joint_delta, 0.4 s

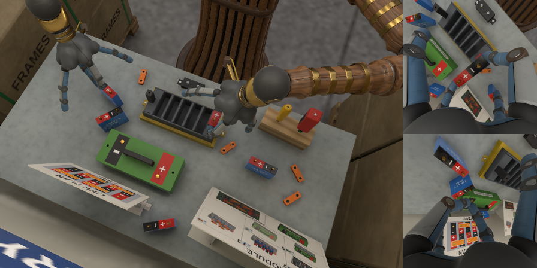R joints 68 86 -86 118 92 -69 -20, 654 -244 1028, 23 38 -90, 30 85 43, 0, tips 0 -10 178, 132 0 168, 0 6 178, -132 0 168. L joints 57 88 -82 116 103 -78 58, 607 157 1062, 0 -39 -92, -100 1 0, 93, tips 0 55 178, 115 0 177, 0 -57 178, -116 0 177. Torso joints 302. Base. Camera 946 238 1897, -29 -12 -95, -38 92 0

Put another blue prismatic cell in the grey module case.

R503499497499504488328500t500502499i500500500m500496498r499500500 L460504490534478530574485t500467488i500500500m501546481r500500500 T499 B500500500
